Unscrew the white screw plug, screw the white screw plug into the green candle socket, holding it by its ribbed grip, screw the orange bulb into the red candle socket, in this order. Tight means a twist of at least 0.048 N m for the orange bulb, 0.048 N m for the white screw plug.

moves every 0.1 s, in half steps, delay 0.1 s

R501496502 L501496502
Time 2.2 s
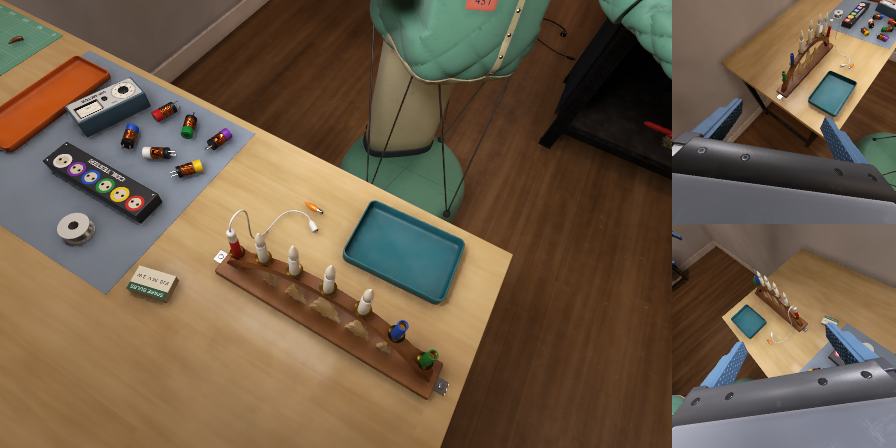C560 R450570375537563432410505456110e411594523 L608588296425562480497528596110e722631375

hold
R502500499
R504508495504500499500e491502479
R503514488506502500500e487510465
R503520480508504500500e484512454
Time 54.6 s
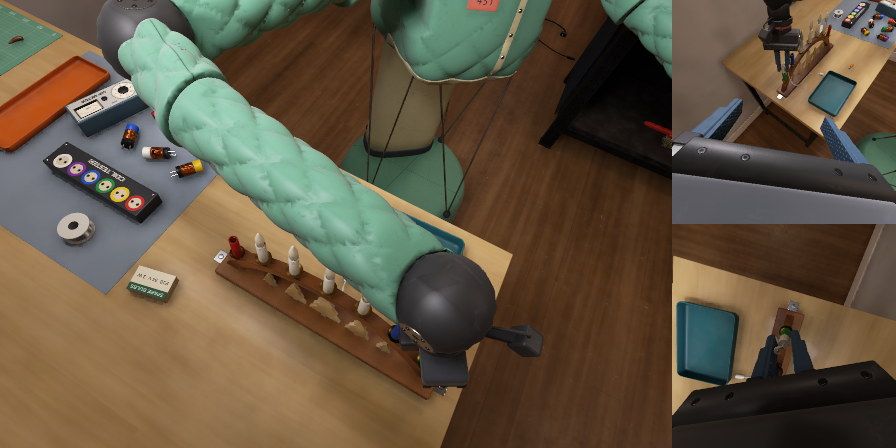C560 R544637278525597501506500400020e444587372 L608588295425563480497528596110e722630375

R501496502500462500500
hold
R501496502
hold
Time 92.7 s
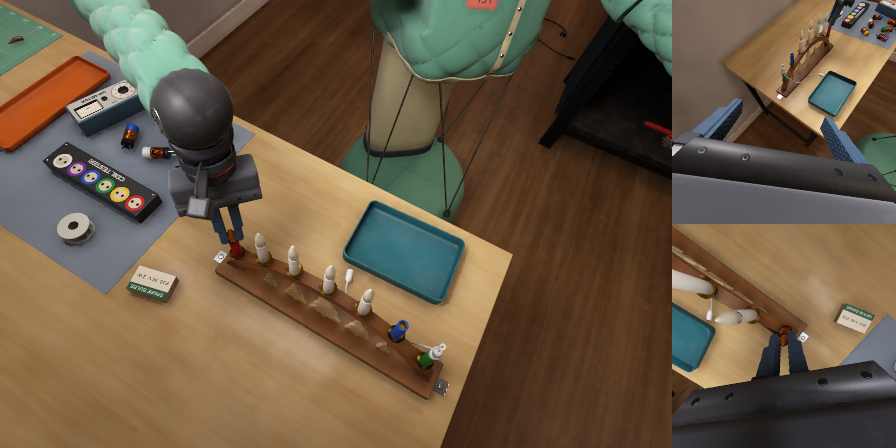C560 R470637320505597475403500478012e403600442 L608588296425562480497528596110e723630375

R502496501498602499500
R500496500499604498500
R502496501499602498500e515496448 Le495502496
R502496501498600499500
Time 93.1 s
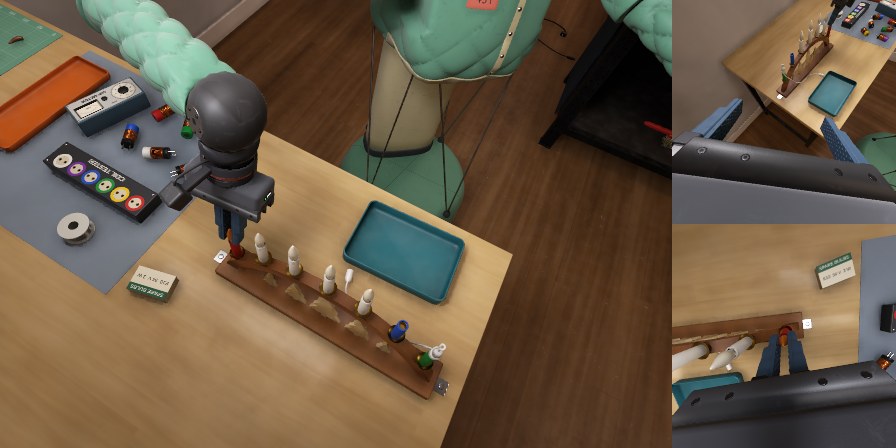C560 R469637320487597478412500548012e405601436 L608588295425562480497528596110e723630375

R502496501498598499500
R502496501498576499500
R502496501500538500500
hold
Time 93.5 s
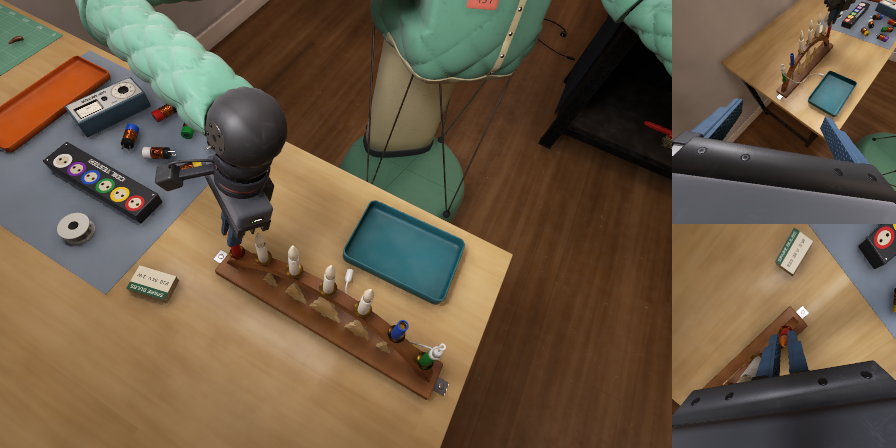C560 R469637321477597488453500588012e407600428 L608588295425563480497528596110e723630375

R502496501
hold
R502496501498498499508
hold
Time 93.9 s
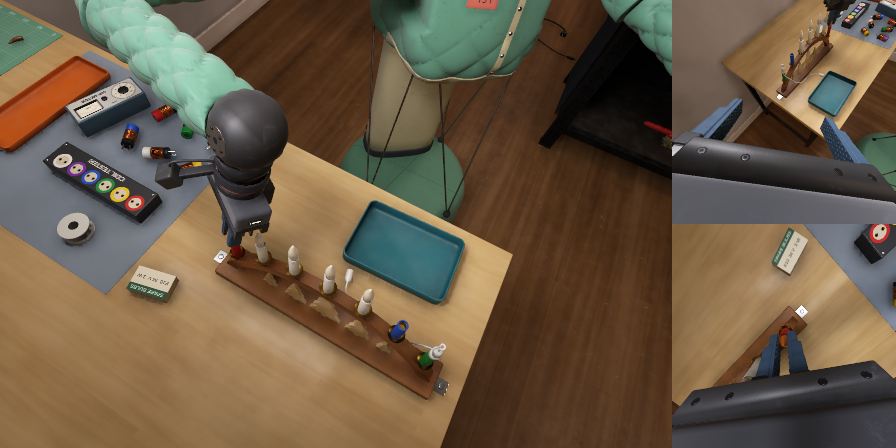C560 R469637321477597489455500589012e407600428 L608588296425563480497528596110e723630375

hold
hold
R501496502499494502500
R501496504500472500500 L501496504
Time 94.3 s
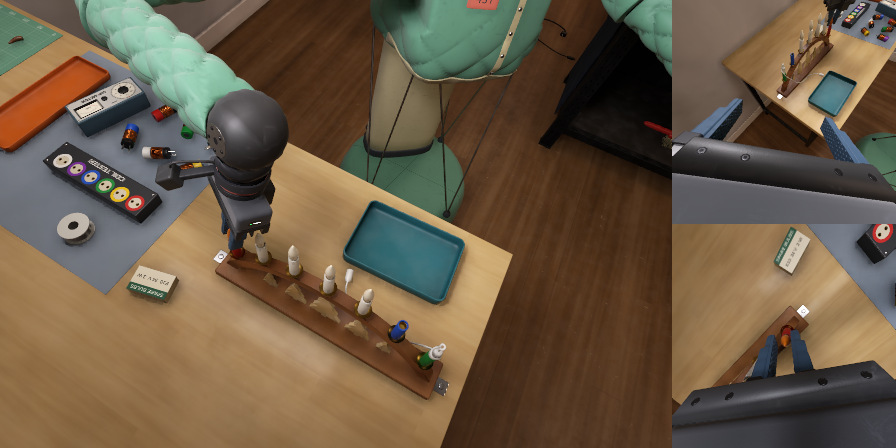C560 R470637320477597488454500589020e407600428 L608588295425562480497528596110e723630375

R501496502500446500500
R499496502500422500500
R502496501500404500500
R504496501500396500500
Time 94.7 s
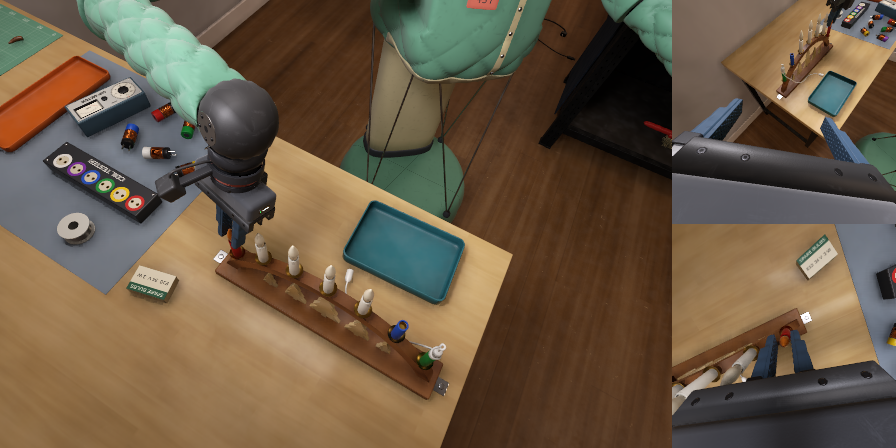C560 R469637320484597480420500561020e406600433 L608588296425562480497528596110e723630375

R504496501500396500500
R503496503498396499500
R503496503498400499500
R501496502500400500500
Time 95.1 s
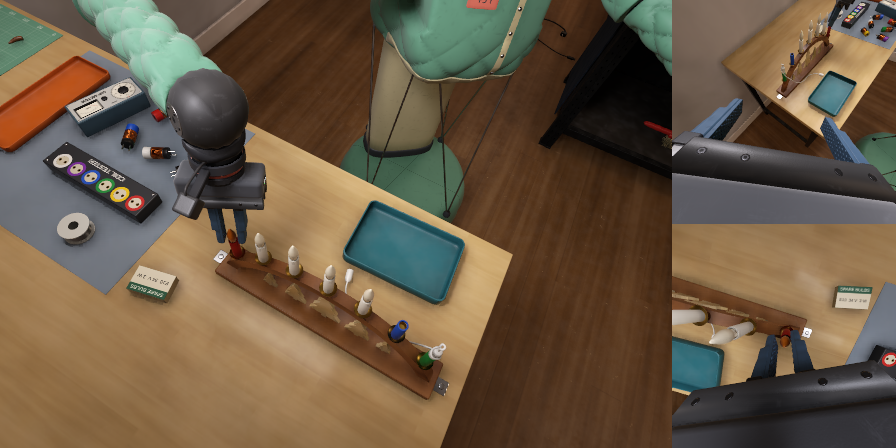C560 R470637320502597474401500490020e404600441 L608588296425562480497528596110e723630375

R503496503500402500500
R503496503500398500500
R503496503500394500500
R503496503500394500500
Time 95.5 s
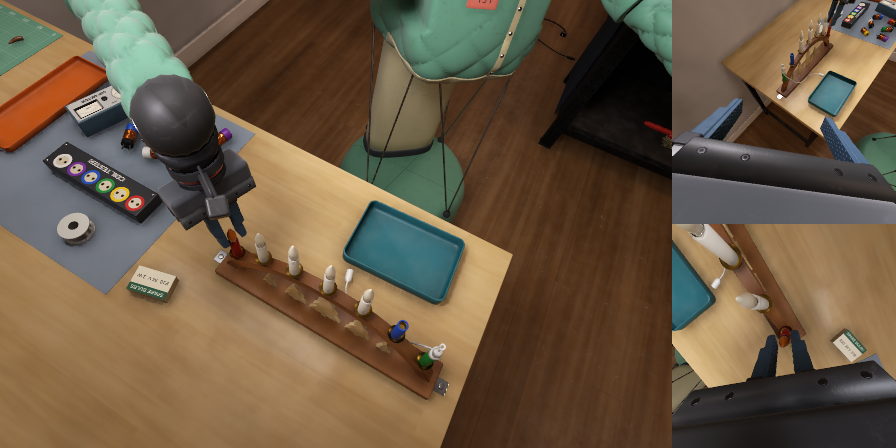C560 R470637320518597483432500427020e403600443 L608588296425563480497528596110e723630375

R503496503500394500500
R503496505500396500500
R503496505500396500500e515498446 Le493502494
R501496504500396500500
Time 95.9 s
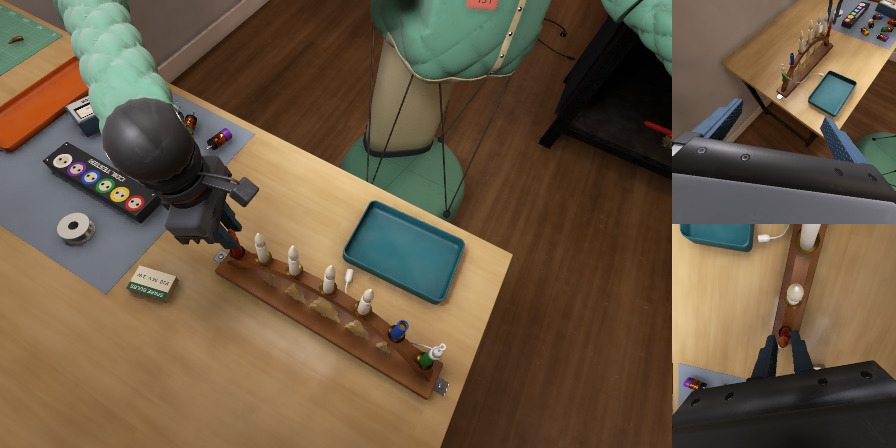C560 R470637321526597500500500400020e405600436 L608588296425563480497528596110e723630375

R499492504500382500500
R501492504500380500500 L501496502
R501498504500392500500
R501496504500394500500
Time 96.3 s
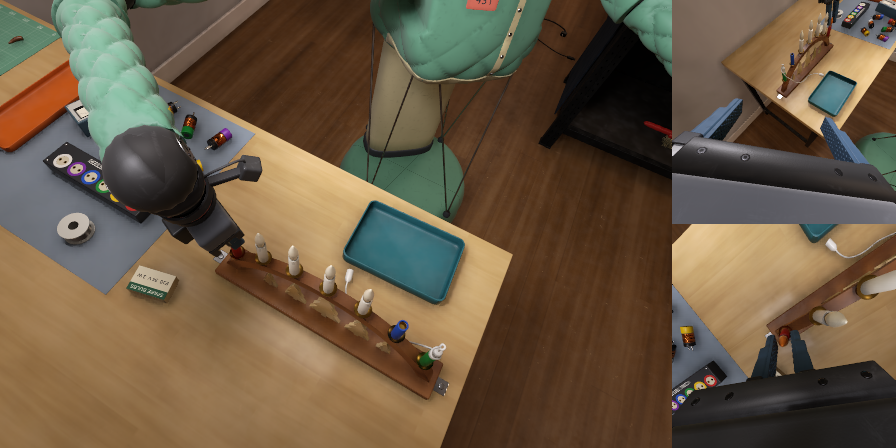C560 R470637321519597518569500428020e407600427 L608588295425563480497528596110e723630375

R499496502500396500500
R499496502499412502500
R501496502499430502500e515494469
R501496504500458500500
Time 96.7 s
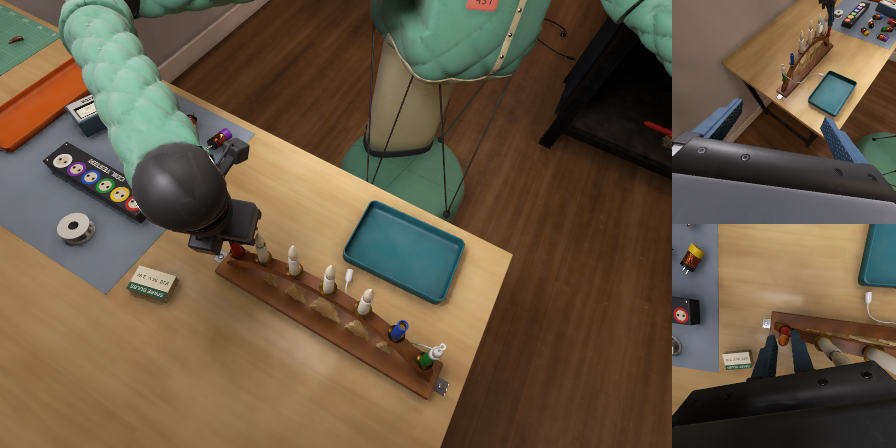C560 R470637321503597525599500489020e410600420 L608588295425563480497528596110e723630375

hold
hold
hold
hold
hold
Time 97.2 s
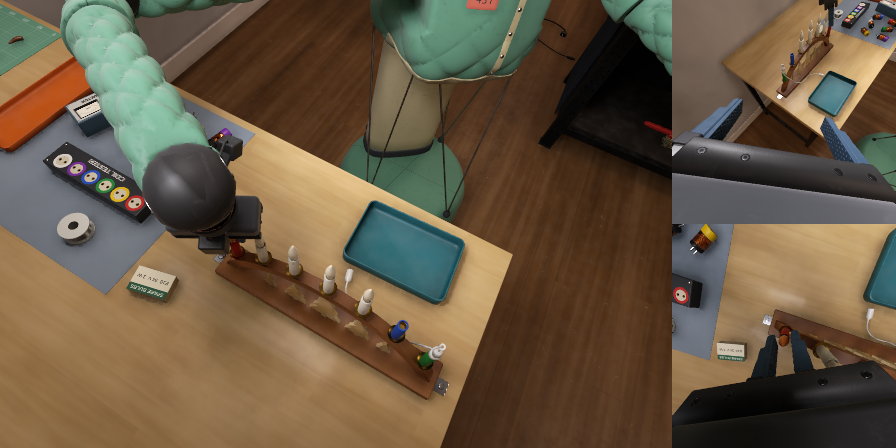C560 R470637321500597526600499501020e411599418 L608588296425563480497528596110e723630375

R503494503
hold
R501494502
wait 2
R501496502499500502489
hold
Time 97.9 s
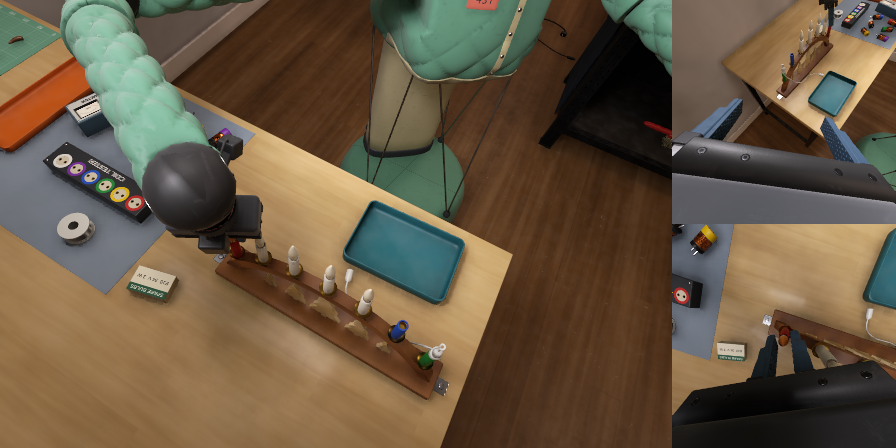C560 R470637321500597526600500501020e411599418 L608588296425563480497528596110e723630375

hold
hold
R503496503500502500500
R503496503500524500500
R503496503500550500500
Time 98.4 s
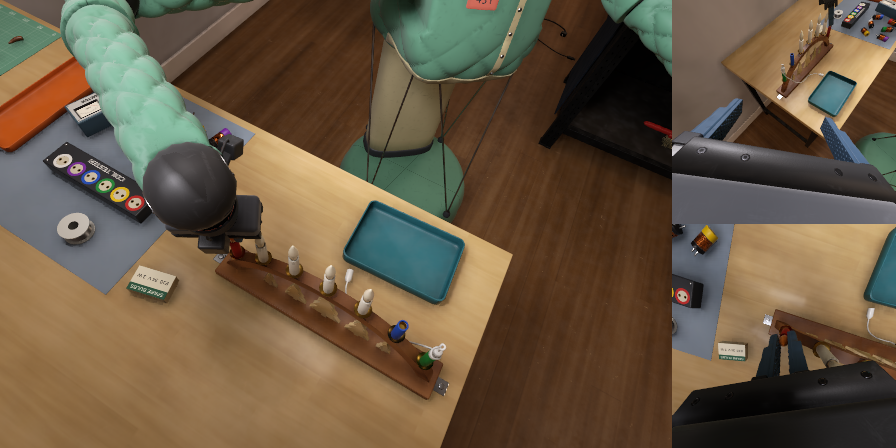C560 R470637321500597526600500499012e411599418 L608588296425563480497528596110e723630375

R503496503500578500500
R503496503500598500500
R503496503500608500500
R504496501500612500500
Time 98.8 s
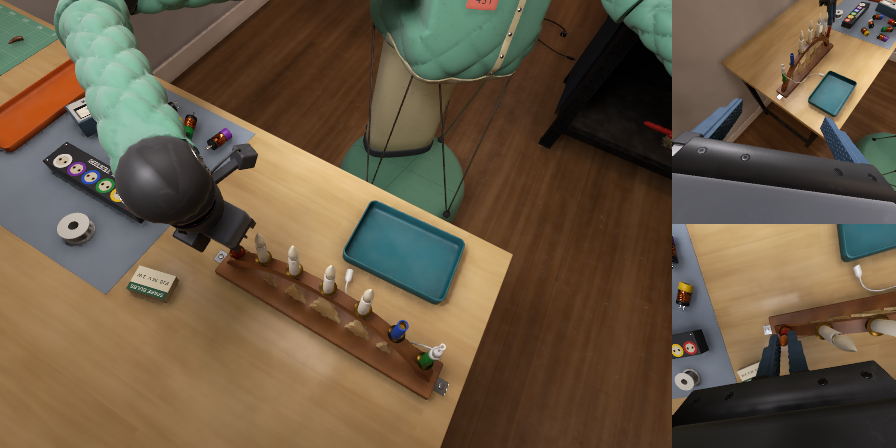C560 R470637321515597521582500443012e409600423 L608588296425563480497528596110e723630375

R504496501500610500500
R504496501502608501500
R504496501502610501500
R504496501500610500500
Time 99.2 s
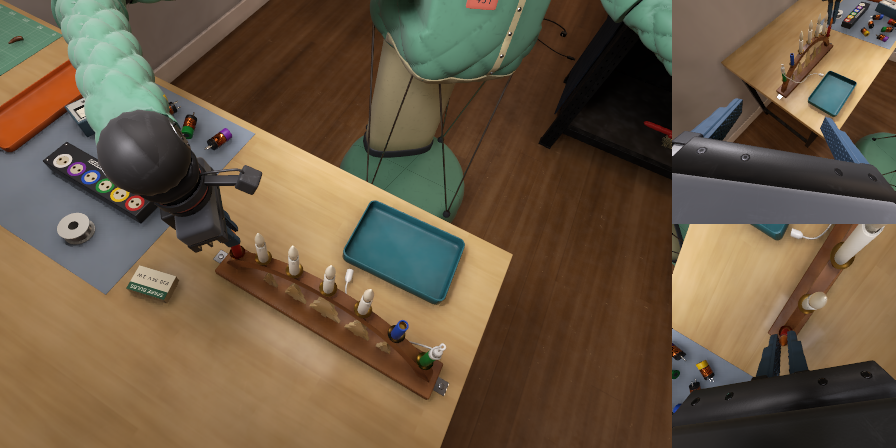C560 R470637321525597504517500402012e406600432 L608588296425562480497528596110e723630375

R504496501500608500500
R504496501500606500500
R504496501501604498500
R502496501501606498500
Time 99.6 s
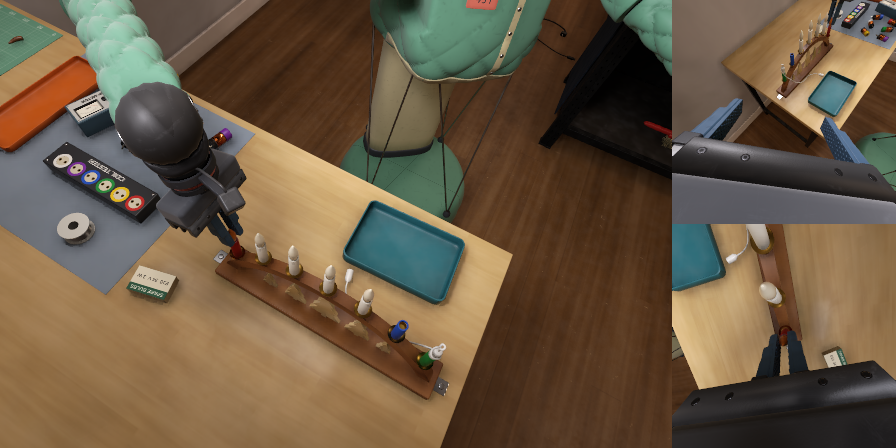C560 R470637320521597485443499418012e404600441 L608588296425562480497528596110e723630375

R502496501501602498500
R502496501500600500500
R502496501500600500500
R502496501501602498500
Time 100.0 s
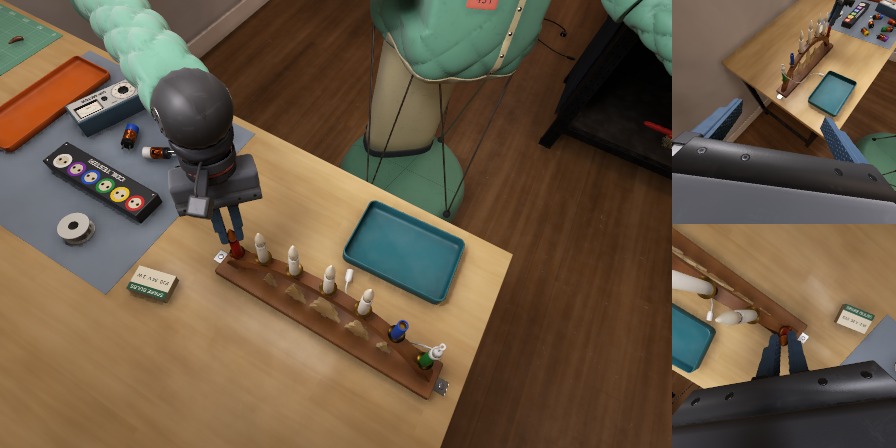C560 R470637320505597475403499477012e403600443 L608588296425562480497528596110e723630375

R501496502501606498500
R501496502498606499500
R501496502498596499500e514496450 Le493502494
R503496503498574499500
